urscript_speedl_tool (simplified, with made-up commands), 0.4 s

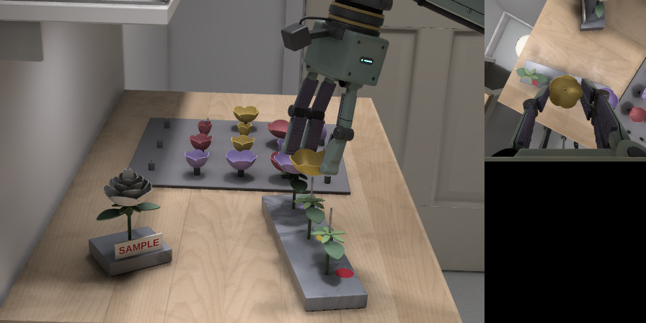R 97 341 894, -23 97 -12, -45 0 89, 55. Base. Camera 1327, 1 37 93, 100 -3 0

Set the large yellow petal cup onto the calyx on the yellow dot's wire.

speedl(in_tool([-0.007, 0.001, 0.024, 0.00, 0.00, 0.00]), a=5)
rq_move(141)
set_base([0.000, 0.000, 0.000])
